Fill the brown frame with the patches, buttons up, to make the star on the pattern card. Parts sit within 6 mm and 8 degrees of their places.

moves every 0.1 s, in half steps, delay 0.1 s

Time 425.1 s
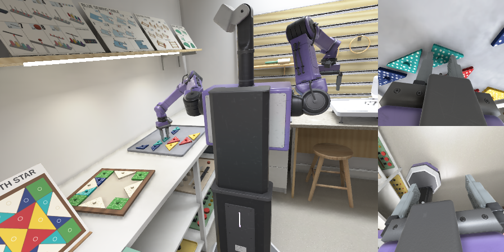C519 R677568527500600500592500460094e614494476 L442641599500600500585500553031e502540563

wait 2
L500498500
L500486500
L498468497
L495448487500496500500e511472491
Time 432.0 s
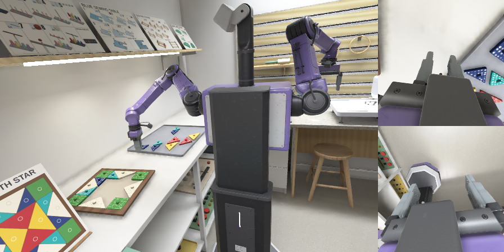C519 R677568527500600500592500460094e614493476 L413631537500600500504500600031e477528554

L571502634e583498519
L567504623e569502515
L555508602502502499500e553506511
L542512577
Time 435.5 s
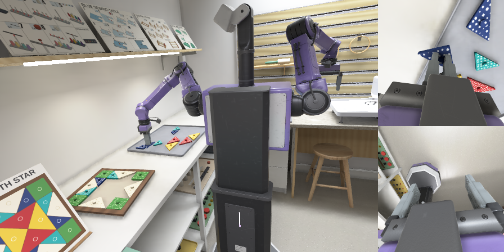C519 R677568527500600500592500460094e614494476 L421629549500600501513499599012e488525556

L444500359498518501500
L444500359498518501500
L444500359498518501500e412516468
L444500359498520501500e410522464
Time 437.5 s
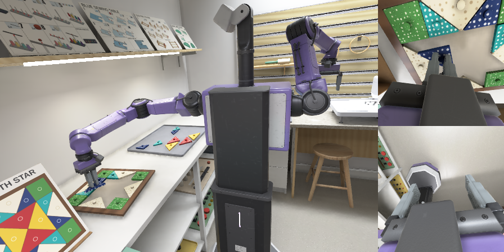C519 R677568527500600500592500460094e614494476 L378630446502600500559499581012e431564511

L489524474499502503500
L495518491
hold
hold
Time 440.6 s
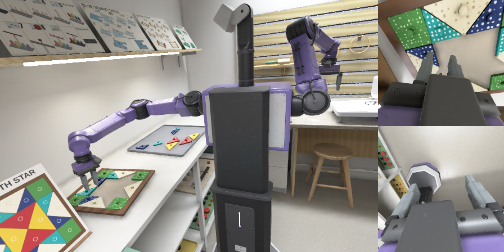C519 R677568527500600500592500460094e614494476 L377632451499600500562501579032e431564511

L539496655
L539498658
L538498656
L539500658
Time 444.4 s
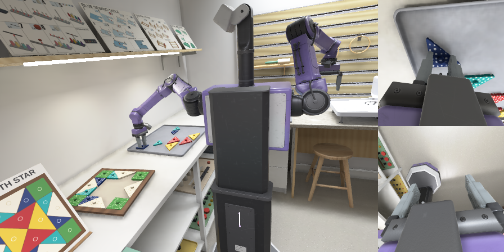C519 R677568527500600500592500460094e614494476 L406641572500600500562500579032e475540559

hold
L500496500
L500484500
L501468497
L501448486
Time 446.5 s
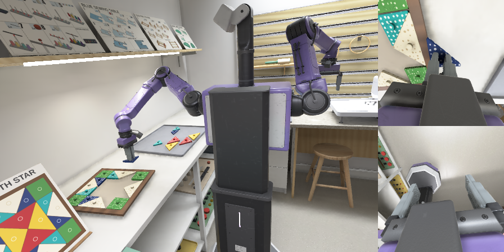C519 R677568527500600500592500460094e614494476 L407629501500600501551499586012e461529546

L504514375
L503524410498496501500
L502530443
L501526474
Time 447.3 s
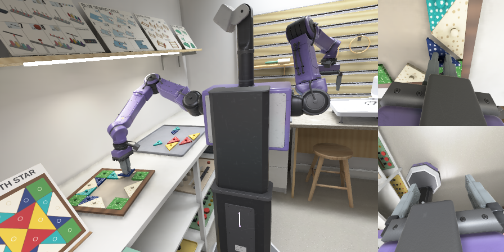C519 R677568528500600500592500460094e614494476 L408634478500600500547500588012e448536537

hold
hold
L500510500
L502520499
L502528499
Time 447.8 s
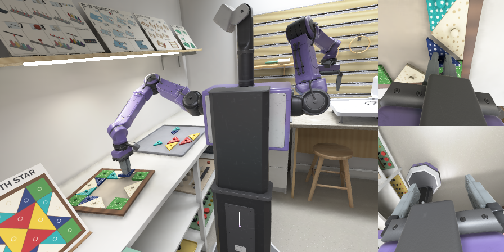C519 R677568528500600500592500460094e614494476 L407635478500600500547500588012e448536537

L503530501
L506526506
L509520511
L509512511
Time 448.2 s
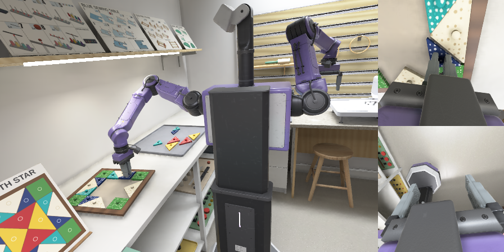C519 R677568527500600500592500460094e614494476 L408639478500600501547499588012e446537536

hold
hold
hold
hold
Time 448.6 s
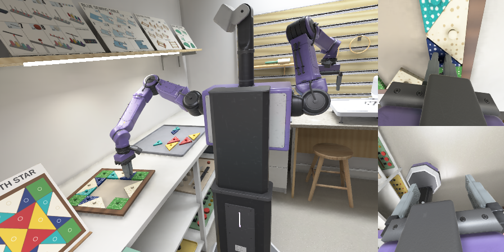C519 R677568527500600500592500460094e614494476 L409640479500600500547500588012e447537536

L501502502500500500519
hold
hold
hold
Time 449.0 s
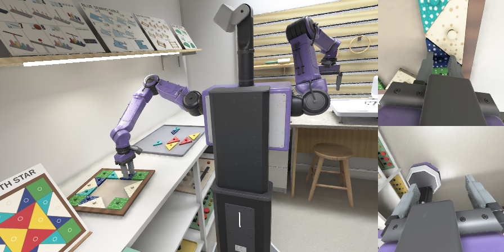C519 R677568528500600500592500460094e614494476 L409641480500600500547500588031e447537536

L500490500
L500478500
L502462511500502500500
L507450528500504500500
L514450559500508500500
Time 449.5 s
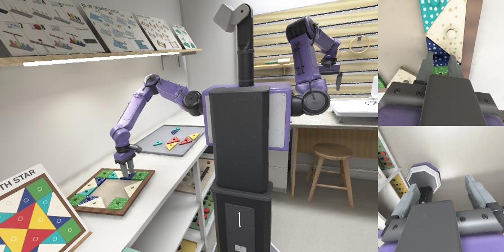C519 R677568527500600500592500460094e614494476 L409638480500600500547500588031e448536537

L520458595500510500500e574456547
L526474621499512498500e587458554
L529486638499514498500e591464553
L532494643499514498500e592468546
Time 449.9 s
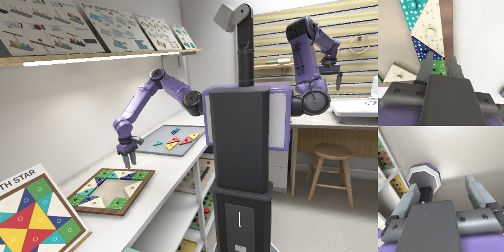C519 R677568527500600500592500460094e614494476 L411631491499600500551500586031e457529543

L533498645502516499500e590472540
L533500645502514499500e587478535
L533500648502516499500e585484531
L533500648500514500500e581488527
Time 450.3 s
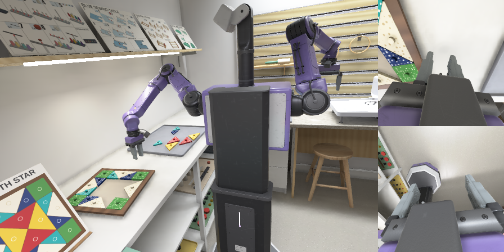C519 R677568527500600500592500460094e614494476 L416631513500600500558500582031e471525550

L533500648500516500500e576492523
L533500648502514499500e573498522
L532500646502514499500
L533500645502514499500
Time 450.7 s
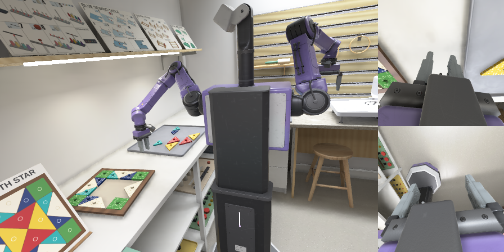C519 R677568528500600500592500460094e614494476 L420631532500600499563501578031e483523554

L533500648502516499500
L533500648500516500500e548516516
L533500648500516500500e542522517
L532502639500514500500e536528518
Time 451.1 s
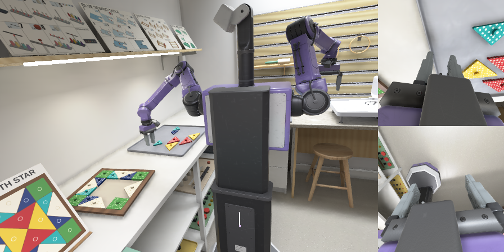C519 R677568527500600500592500460094e614494476 L425631557500600500570500572031e492525557

L529504626502512499500e525526515
L525508606502510499500
L518510580502508499500
L512512553
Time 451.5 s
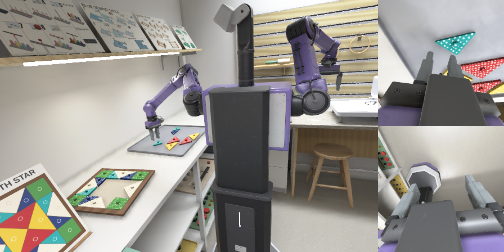C519 R677568528500600500592500460094e614494476 L430631577500600499574500567031e497529559

L505510529
L502508515
L501504506
hold
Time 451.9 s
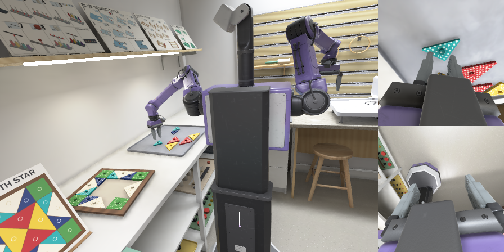C519 R677568528500600500592500460094e614494476 L431633583500600499576500565031e497531560

hold
hold
L500514500
L500528500
L500540500500502500500
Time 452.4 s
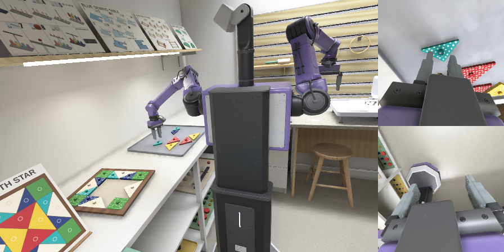C519 R677568527500600500592500460094e614494476 L431634584500600500576500565031e496531560

L500540500
L500532500
L500520500
L500510500
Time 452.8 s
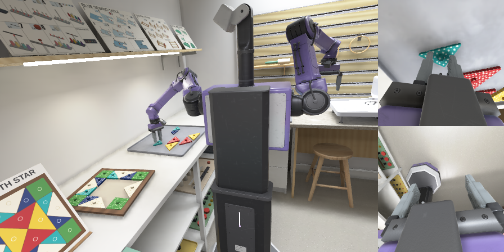C519 R677568528500600500592500460094e614494476 L431639584501600500576500565031e495534561

hold
hold
L502500499500500500468
hold
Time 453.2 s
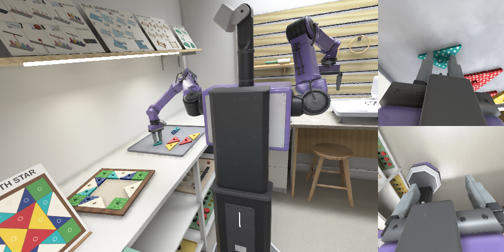C519 R677568527500600500592500460094e614494476 L431641584500600500576500565031e494535561

L502500499
L500500500
L500498500
L500486500e509498499
L499468498
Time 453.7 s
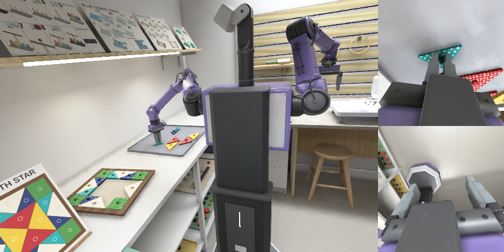C519 R677568527500600500592500460094e614494476 L432641584500600500576500565012e494535561

L497448488500496500500
L494436469500492500500
L486442432500486500500
L476456396500480500500e498456480
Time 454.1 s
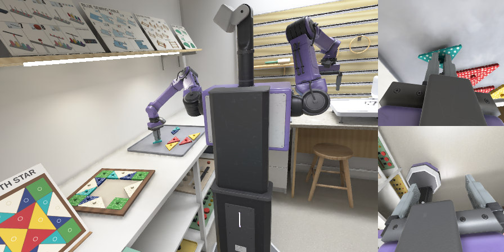C519 R677568528500600500592500460094e614494476 L431636583500600500576500565012e496532560

L469474367500476500500e487464482
L467488355500474500500e475472485
L466494351500472500500e463478484
L467498348498472501500e456482484
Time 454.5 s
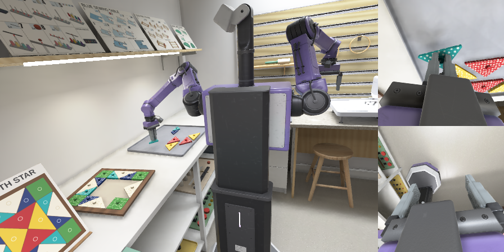C519 R677568527500600500592500460094e614494476 L427629566500600501568499574012e495525557

L469500347497472499500e449488483
L469500347498472501500e441492481
L467500348498472501500e433498481
L467500348498472501500e427502478
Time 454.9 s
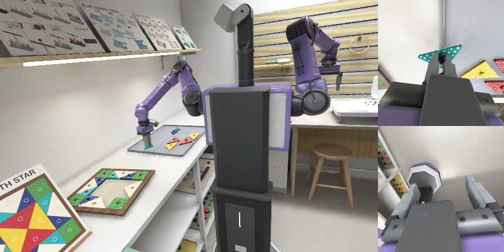C519 R677568527500600500592500460094e614494476 L422629543500600500556500583012e487523555

L467500348500472500500e421506476
L467500348500472500500e415512473
L467500348500472500500
L467500348498472501500
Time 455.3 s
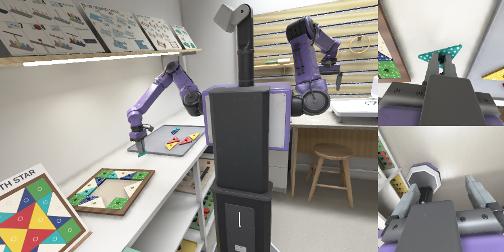C519 R677568527500600500592500460094e614494476 L418629523500600501545499589012e476523551

L467500348498472501500
L466500346498472501500
L467500348498472501500e407542448
L466500346497472499500e408554445
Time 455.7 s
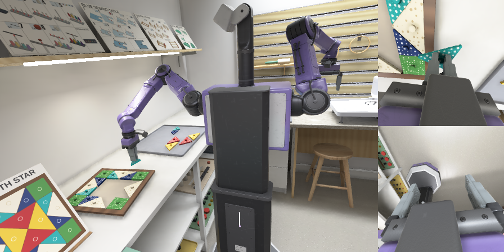C519 R677568527500600500592500460094e614493476 L412629498500600501530499595012e462526545

L467500348498472501500
L467500348498472501500
L467500348498474501500
L467500348500474500500
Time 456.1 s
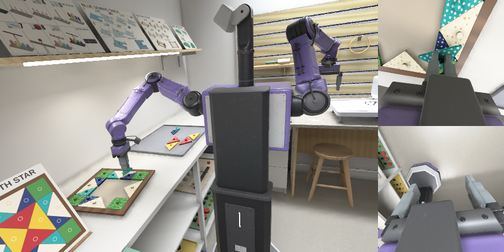C519 R677568528500600500592500460094e614494476 L407629475500600500516500599012e448535536

L467500348500474500500
L466504351500474500500
L469508363498476501500
L475516381498478501500e462612415
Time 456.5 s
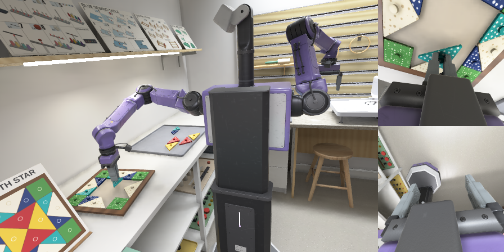C519 R677568527500600500592500460094e614494476 L402629455501600501503499600012e436549523

Re499496503 L482524413498484501500e477578432
L488528444
L495526471499494503500
L497518488
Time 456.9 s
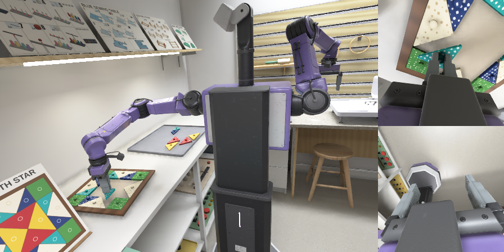C519 R677568527500600500592500460094e614493476 L398632436501600500492500600012e431563512

hold
hold
hold
hold
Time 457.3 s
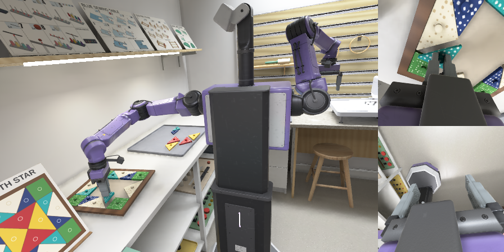C519 R677568527500600500592500460094e614493476 L398635435500600500491500600012e431565511

L500510500
L499520498500502500500
L499528498
L499528498
L500524493
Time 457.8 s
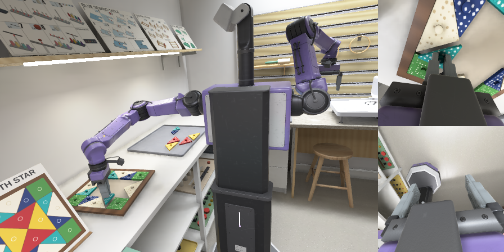C519 R677568528500600500592500460094e614493476 L398637435500600500491500600012e431565510

L502520487
L503512485
hold
hold
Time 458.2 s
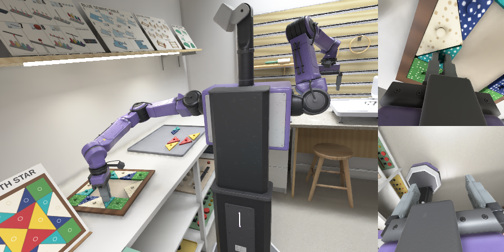C519 R677568528500600500592500460094e614493476 L398640433500600500492500600012e430567508

hold
hold
L500502500500500500520
hold
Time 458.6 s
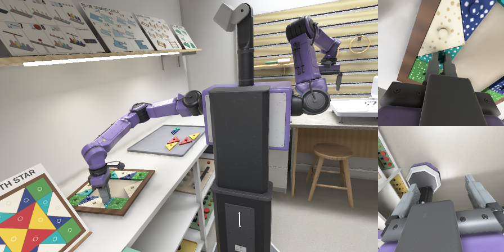C519 R677568528500600500592500460094e614493476 L398640433500600500492500600013e430567508

hold
hold
L500490500
L500476500
L504460511500502500500
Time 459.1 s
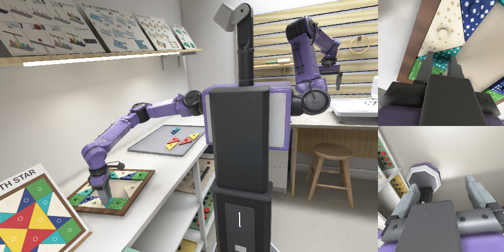C519 R677568527500600500592500460094e614493476 L398640433500600500492500600032e430567508

L510450533500504500500
L519450565500510500500
L529460601500514500500
L538474628500518500500
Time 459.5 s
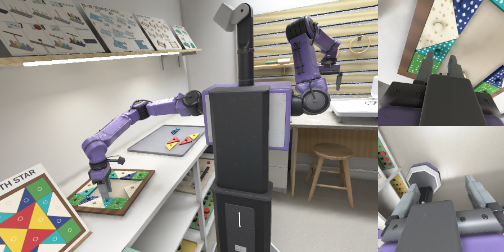C519 R677568527500600500592500460094e614493476 L399634436500600500493500600032e431563512

L542488644501520497500
L545494650501520497500
L547498653501522497500
L547500653501522497500
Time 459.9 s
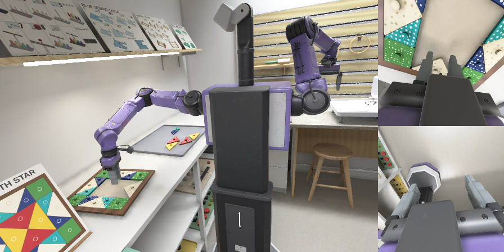C519 R677568528500600500592500460094e614493476 L404631456499600500503500600032e438548528

L547500653499522498500e594432586
L547500653499520498500
L547500653500520500500
L547500653502520499500
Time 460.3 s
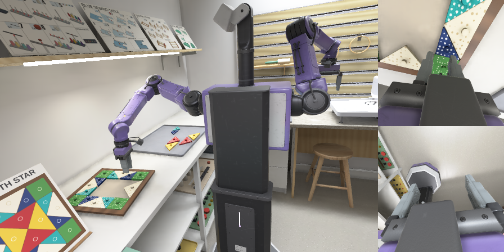C519 R677568527500600500592500460094e613493476 L411631479500600500514500599032e451536541

L546500651502522499500
L546500651501522497500e609466548
L545500650501522497500e610472542
L546500651500522500500e608480534
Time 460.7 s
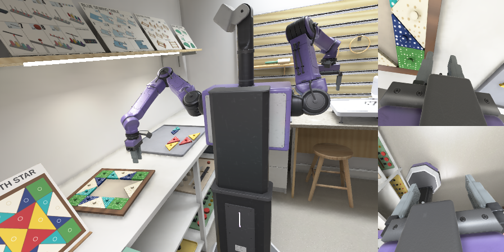C519 R677568527500600500592500460094e613494476 L418631502500600500524500597032e468529550

L546500651500520500500e607480528
L546500651500520500500e600484521
L544500652502520499500e595488516
L543500651502520499500e586494513
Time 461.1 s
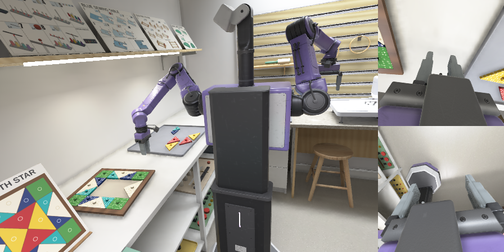C519 R677568528500600500592500460094e614494476 L425631524500600499535501594032e485526556

L544500652502522499500e579500509
L546500651502522499500e571504507
L546500651502522499500e564508507
L546500651500520500500e557512506
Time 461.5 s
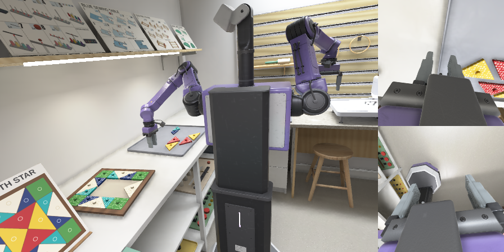C519 R677568527500600500592500460094e614494476 L431631547500600500545500589032e497525557

L544500652500520500500e548516507
L544500652500520500500e540522509
L544500652502520499500e531526510
L546500651502522499500e523530512
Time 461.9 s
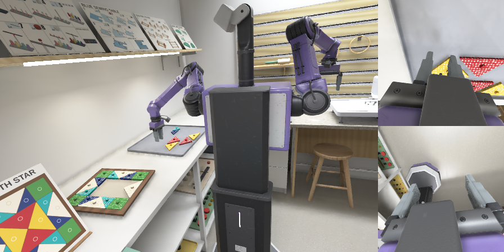C519 R677568527500600500592500460094e614494476 L437631567500600499553501585032e506528559

L546500651502522499500e514534513
L546498651502522499500e506538515
L544500652502520499500
L543500651502520499500
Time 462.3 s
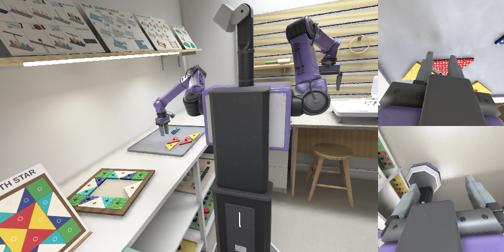C519 R677568527500600500592500460094e614494476 L445631593500600499563500578032e509533560

L543500651502520499500
L541500643503520501500e472558519
L539504630503518501500
L533508608503514501500
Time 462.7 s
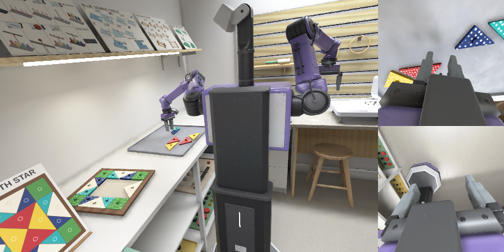C519 R677568528500600500592500460094e614494476 L451631616500600499571500571032e505540563

L525512583502512499500
L513512555
L506510531
L502506515
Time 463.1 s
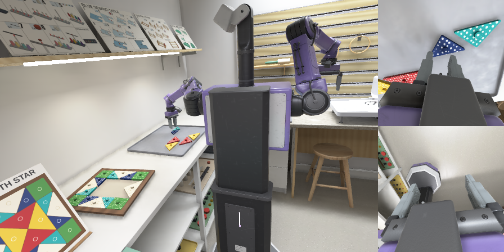C519 R677568528500600500592500460094e614494476 L456632630500600499576500565032e500548565

L501504506
hold
hold
hold
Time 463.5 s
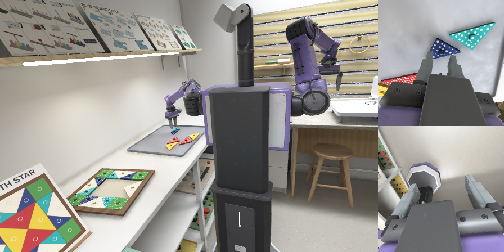C519 R677568527500600500592500460094e614494476 L456633632501600500576500565032e499550565

L499516498
L499530498
L499540498
L499540498
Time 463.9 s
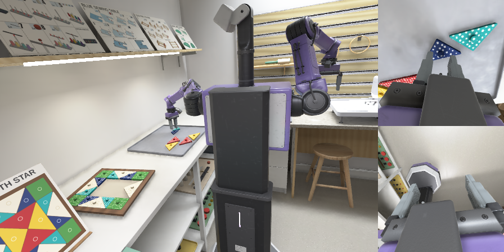C519 R677568527500600500592500460094e614494476 L456636632501600500576499565032e498551565

L500530500
L500522500
hold
hold
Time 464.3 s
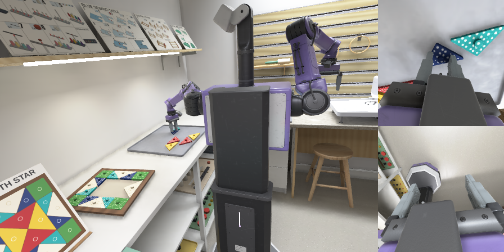C519 R677568528500600500592500460094e614494476 L456640632501600500576500565032e498554566

hold
L500500500500500500468
hold
hold
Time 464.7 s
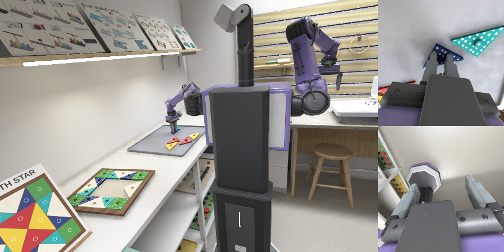C519 R677568528500600500592500460094e614494476 L456641632501600500576499565012e497555566

hold
L500496500
L502484499
L501468497
L498448485500498500500e521458497
L492434466500496500500e534440492
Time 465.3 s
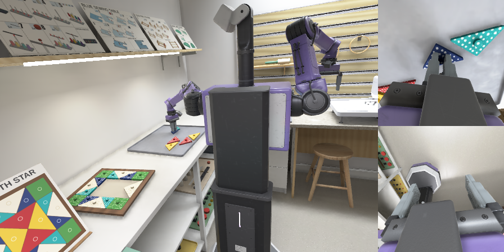C519 R677568528500600500592500460094e614494476 L456639632501600500576500565012e498554566

L483440427498490501500
L473454391498484501500
L467472364498480501500e553418476
L464486347498478501500e544428477
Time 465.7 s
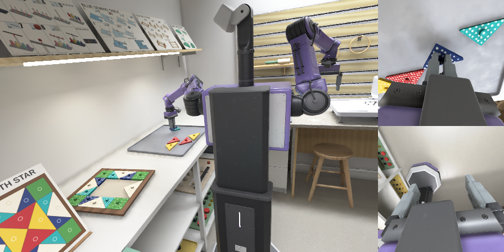C519 R677568528500600500592500460094e614494476 L455631626500600501574499567012e504544564

L464494343498478501500e535440477
L462498339498476501500e522448478
L463500341497476499500e511454480
L462500339497476499500e501458481
